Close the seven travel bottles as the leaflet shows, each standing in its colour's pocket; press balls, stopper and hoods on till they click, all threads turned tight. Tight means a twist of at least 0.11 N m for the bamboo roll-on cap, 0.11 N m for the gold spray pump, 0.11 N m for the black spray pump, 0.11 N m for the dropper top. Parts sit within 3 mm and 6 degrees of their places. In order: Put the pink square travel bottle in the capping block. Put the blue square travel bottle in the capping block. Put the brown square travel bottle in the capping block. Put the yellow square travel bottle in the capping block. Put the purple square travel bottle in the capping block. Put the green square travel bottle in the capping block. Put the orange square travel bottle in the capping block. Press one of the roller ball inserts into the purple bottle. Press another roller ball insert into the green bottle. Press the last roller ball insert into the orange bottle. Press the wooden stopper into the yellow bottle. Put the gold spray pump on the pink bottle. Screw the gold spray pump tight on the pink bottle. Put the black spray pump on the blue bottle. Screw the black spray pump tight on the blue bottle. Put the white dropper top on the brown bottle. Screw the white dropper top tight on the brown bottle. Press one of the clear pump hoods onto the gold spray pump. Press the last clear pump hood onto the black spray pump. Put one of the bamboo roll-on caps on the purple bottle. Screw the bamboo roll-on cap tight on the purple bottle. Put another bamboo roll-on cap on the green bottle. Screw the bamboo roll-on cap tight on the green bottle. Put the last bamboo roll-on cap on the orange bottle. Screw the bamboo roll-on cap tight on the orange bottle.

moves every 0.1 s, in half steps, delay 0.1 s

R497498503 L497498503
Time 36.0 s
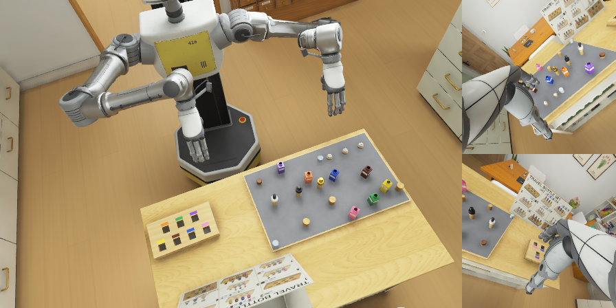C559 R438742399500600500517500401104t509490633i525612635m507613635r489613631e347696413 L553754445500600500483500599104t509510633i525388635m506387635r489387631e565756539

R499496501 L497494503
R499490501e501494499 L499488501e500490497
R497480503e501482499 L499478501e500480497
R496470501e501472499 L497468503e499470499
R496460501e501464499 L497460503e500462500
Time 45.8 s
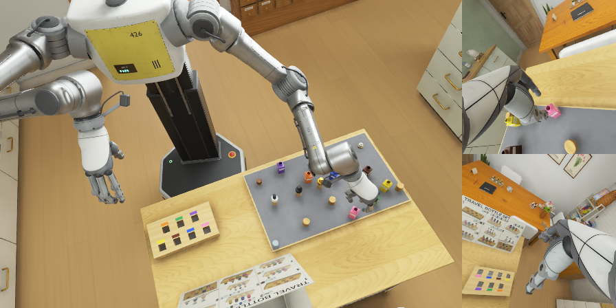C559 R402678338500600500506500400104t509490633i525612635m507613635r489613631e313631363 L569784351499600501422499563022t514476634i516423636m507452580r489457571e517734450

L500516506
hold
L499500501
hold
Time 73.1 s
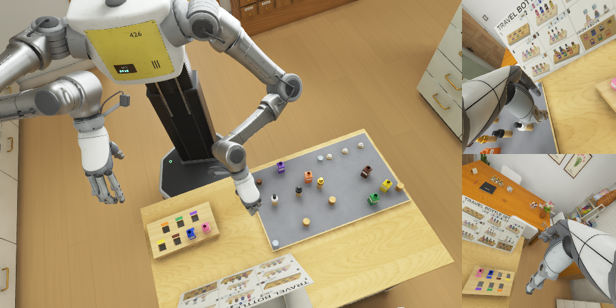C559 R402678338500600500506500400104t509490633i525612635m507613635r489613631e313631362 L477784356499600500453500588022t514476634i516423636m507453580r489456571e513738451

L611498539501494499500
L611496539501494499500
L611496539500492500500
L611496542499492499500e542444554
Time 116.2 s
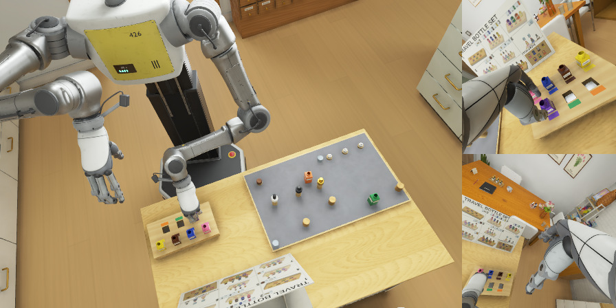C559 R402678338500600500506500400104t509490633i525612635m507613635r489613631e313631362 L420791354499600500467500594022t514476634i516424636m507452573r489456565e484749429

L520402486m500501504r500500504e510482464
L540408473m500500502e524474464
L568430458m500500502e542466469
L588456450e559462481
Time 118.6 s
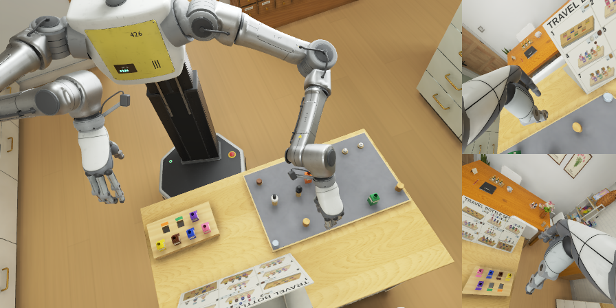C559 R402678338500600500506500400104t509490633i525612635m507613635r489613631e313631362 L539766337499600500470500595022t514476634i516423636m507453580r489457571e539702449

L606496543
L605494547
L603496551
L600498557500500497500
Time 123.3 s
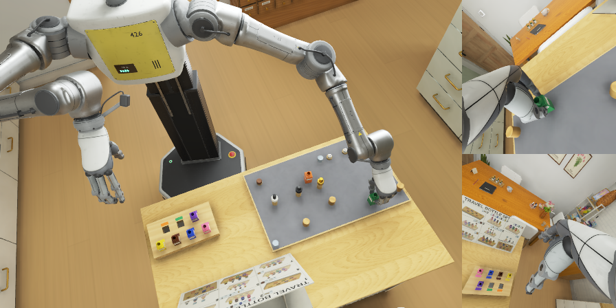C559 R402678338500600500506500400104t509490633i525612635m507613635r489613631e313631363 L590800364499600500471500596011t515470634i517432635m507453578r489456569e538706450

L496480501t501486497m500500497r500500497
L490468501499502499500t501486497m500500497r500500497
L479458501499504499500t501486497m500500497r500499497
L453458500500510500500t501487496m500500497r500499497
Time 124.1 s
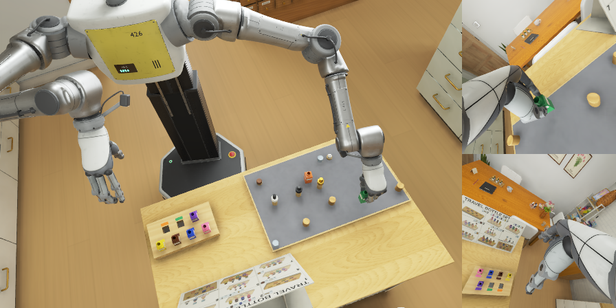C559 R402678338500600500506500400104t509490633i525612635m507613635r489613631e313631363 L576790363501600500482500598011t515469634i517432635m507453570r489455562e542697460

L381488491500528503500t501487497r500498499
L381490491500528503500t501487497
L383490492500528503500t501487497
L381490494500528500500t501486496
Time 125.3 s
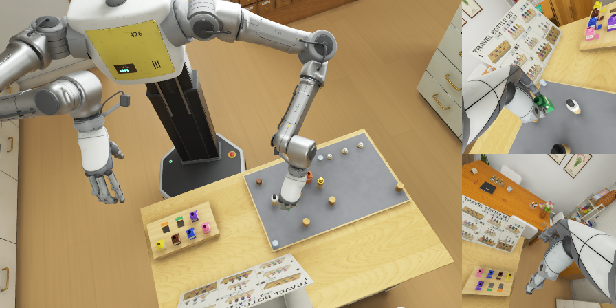C559 R402678338500600500505500400104t509490633i525612635m507613635r489613631e313631362 L506785357500600500539500592011t515469634i517432635m507452568r489453560e540704459

L384488491500528503500t500486496
L384488491501528501500t500487496
L384488491500528500500t500487496
L384490494500528500500t500487496
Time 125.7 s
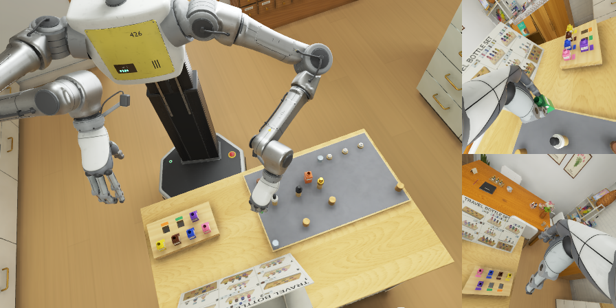C559 R402678338500600500505500400104t509490633i525612635m507613635r489613631e313631362 L482783355500600500556500583011t515469634i516432635m507452568r489453560e536710451

L386490492500526500500t500487497
L383488492500526503500t500487497
L386488492500528503500t500487497
L386488492500528500500t500486496
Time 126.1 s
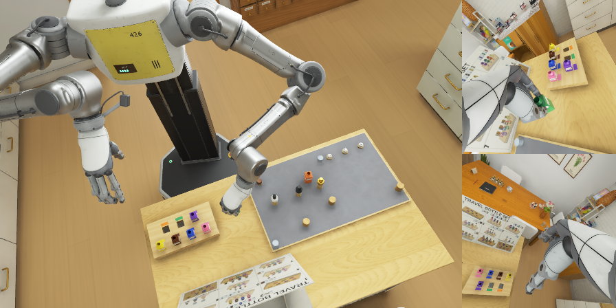C559 R402678338500600500505500400104t509490633i525612635m507613635r489613631e313631362 L458782353500600500571500570011t515469634i517432635m507452568r489453560e529717439

L386490492500526500500t500486496
L386490492500526500500t500486496
L386490492500528500500t500487496
L384496491500528500500t500487496
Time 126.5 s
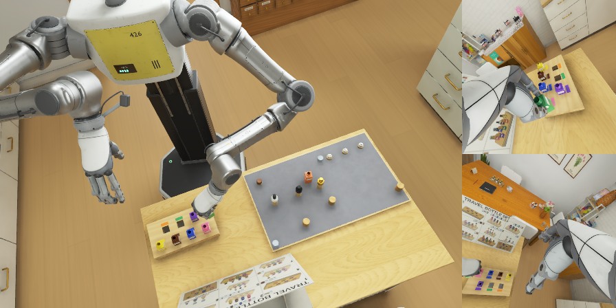C559 R402678338500600500505500400104t509490633i525612635m507613635r489613631e313631362 L435780351500600500584500555011t515469634i516432635m507452568r489453560e519723425

L388506492500526503500t500487496
L404522494500522503500t500487497
L425534496500516500500t500487497
L452542499500510500500t500486497
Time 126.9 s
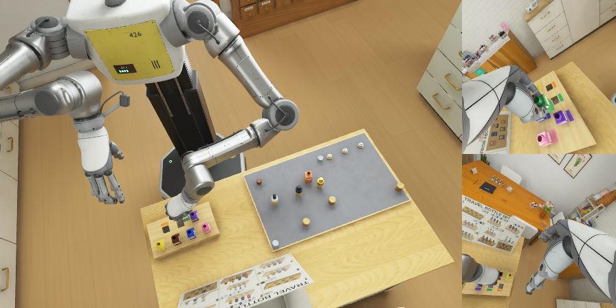C559 R402678338500600500505500400104t509490633i525612635m507613635r489613631e313631362 L413782349500600501592500538011t515469634i517432635m507452568r489453560e505726411

L473542501499506501500t500486496
L489532502t500486496
L497520503t500486496
Lt500487496
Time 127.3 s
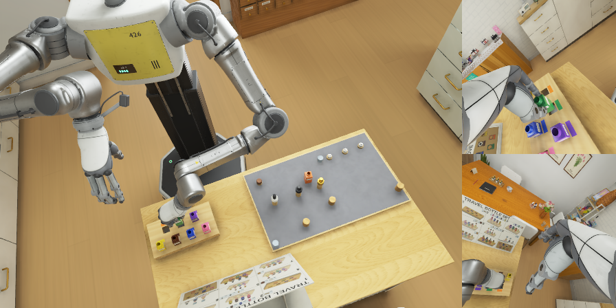C559 R402678338500600500506500400104t509490633i525612635m507613635r489613631e313631362 L406790349500600501594500533011t515469634i516432635m507452568r489453560e498730409

Lt500487496
L499498501t500487496
Lt500487496
Lt500487497
Lt500487497
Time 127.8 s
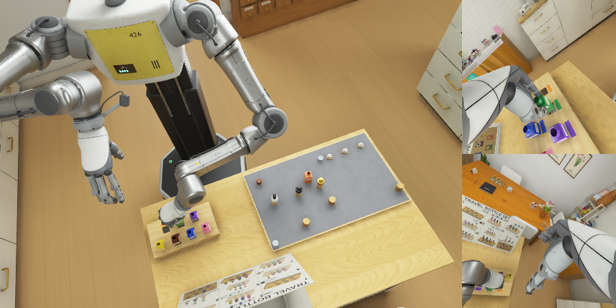C559 R402678338500600500506500400104t509490633i525612635m507613635r489613631e313631362 L406792349500600500594500534011t515469634i516432635m507452568r489453560e498730409

Lt500486497
Lt500486496
L501500501t500486496
Lt500486496
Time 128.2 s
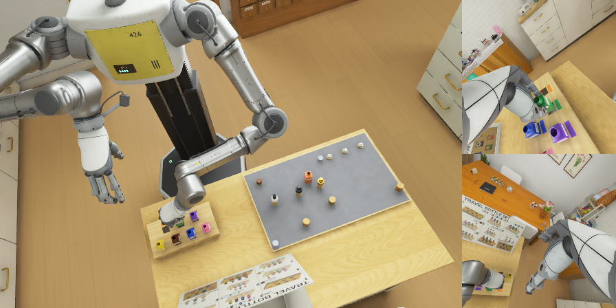C559 R402678338500600500506500400104t509490633i525612635m507613635r489613631e313631362 L406792349500600500594500534011t515469634i516432635m507452568r489453560e498730409

Lt500487496
L500498503t500487496
Lt500487496
Lt500486496
Lt500486496
L500502503t499487496
L500506503t499487496
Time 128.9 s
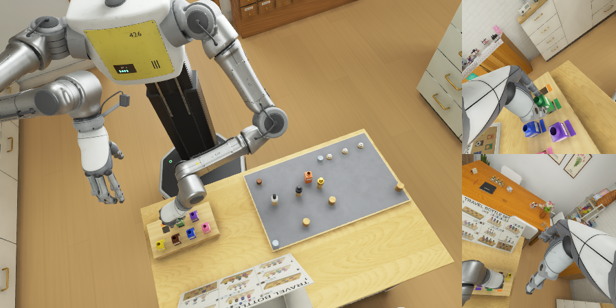C559 R402678338500600500506500400104t509490633i525612635m507613635r489613631e313631362 L406792349500600500594500534011t515469634i516432635m507452568r489453560e498730409

L500508503t499487497
L499508501t499486497
L499508501t499486497i502513497
L499510501t499486496
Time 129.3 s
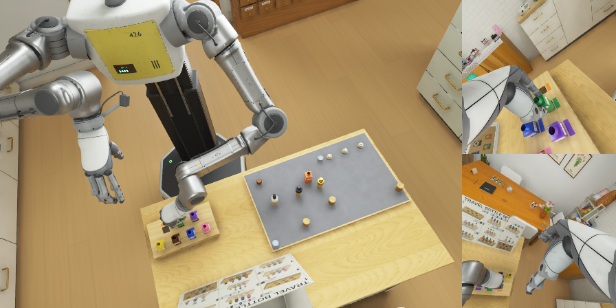C559 R402678338500600500506500400104t509490633i525612635m507613635r489613631e313631362 L406794349500600500594500534011t515469634i516432635m507452568r489453560e498731410

L500510503t499487496
L500508503t499487496i502514496
L500508503t499487496
L500508503t499487496
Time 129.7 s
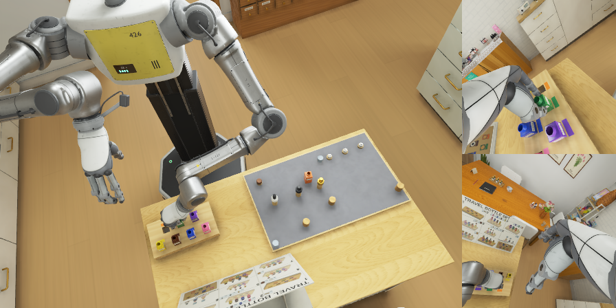C559 R402678338500600500506500400104t509490633i525612635m507613635r489613631e313631362 L406796349500600500594500534011t515468634i516431636m507452568r489453560e497732410

L500510503t499487496
L499510501t499487496
L499508501t499487496
L500504503t499488496
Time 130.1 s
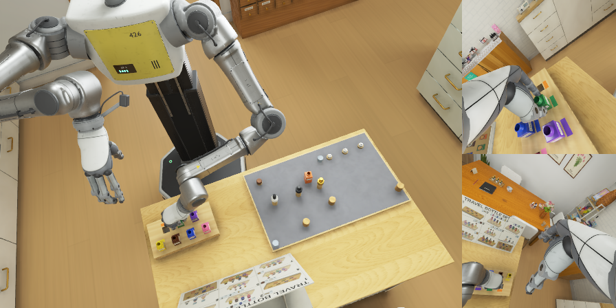C559 R402678338500600500506500400104t509490633i525612635m507613635r489613631e313631362 L406798349500600500594500534011t515468634i516431636m507452568r489453560e496732411

L500502503t499487497
Lt499488497
Lt499488497
Lt499487496
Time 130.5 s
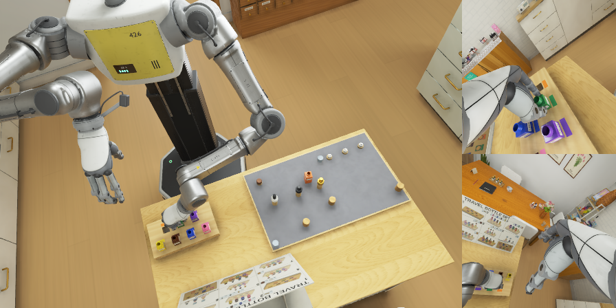C559 R402678338500600500506500400104t509490633i525612635m507613635r489613631e313631362 L406799349500600500594500534011t515468634i516431636m507452568r489453560e496733411

Lt499494498i501507498
L500496503t500500501i500501500
L499494501t500501500i500499500
hold
L499492501t500500499i500499500
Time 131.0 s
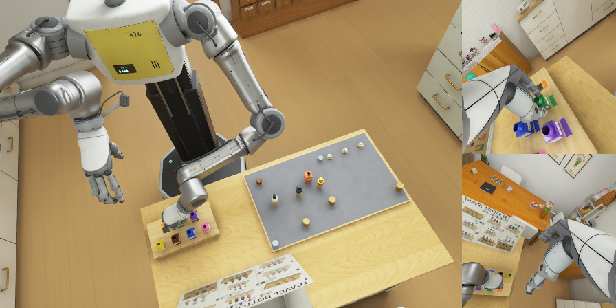C559 R402678338500600500506500400104t509490633i525612635m507613635r489613631e313631362 L406799349500600500594500534013t515470634i516430636m507452568r489453560e496733411

L499488501t500501500
L499476501t499505500i500495500m500500501
L500462503t499506500i500493499m500499504r500502505
L511450506i500495499m499501506
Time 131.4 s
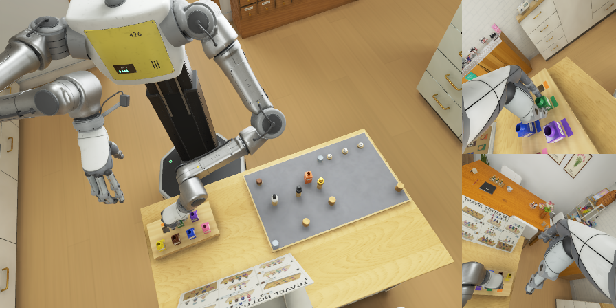C559 R402678338500600500506500400104t509490633i525612635m507613635r489613631e313631362 L406797349500600500594500534016t515472634i516428636m507452568r489453560e497732410

L528446512500502500500t500501500i500498500m499500506r500501506
L555452520500504500500m500500506r500501506
L583468529m500500502
L599482536501504499500m500500502r500501503
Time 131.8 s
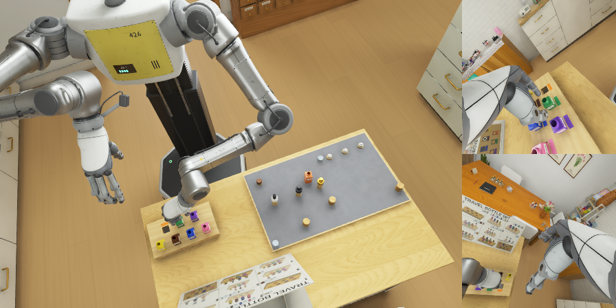C559 R402678338500600500506500400104t509490633i525612635m507613635r489613631e313631362 L411786351500600500595500533022t514476634i516422635m507452576r489455568e504727411

L606492537503506500500m500500502
L606496537r500501501
L605498536500504500500m500500502
L605498536501504499500
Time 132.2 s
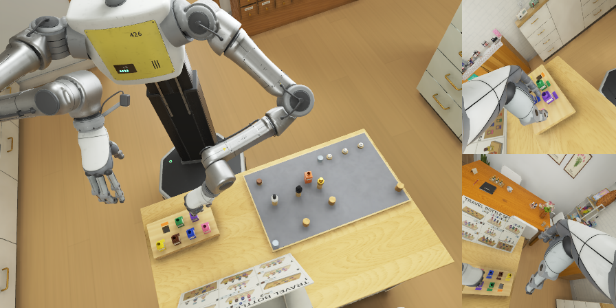C559 R402678338500600500506500400104t509490633i525612635m507613635r489613631e313631362 L433784358500600500595500530022t514476634i516422636m507452578r489456571e521717421

L605498536501506499500m500501501
L604498537m500501501
L604496537500504500500
L604496537501504501500
